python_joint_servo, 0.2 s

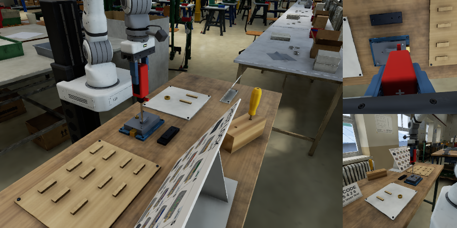R joints 27 7 114 0 59 -26, 437 -190 220, 0 0 -100, -1 -100 0, 42. Torso joints 508. Base. Camera 843 -729 490, -40 75 -52, 87 48 2
arm.servo_j([0.468, 0.122, 1.993, 0.000, 1.026, -0.457])
arm.gripper.move(0.042)
torso.move(0.508)
base.move(0.000, 0.000, 0.000)

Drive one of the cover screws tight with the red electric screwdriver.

arm.servo_j([0.484, 0.138, 1.991, -0.001, 1.011, -0.472])
arm.gripper.move(0.030)
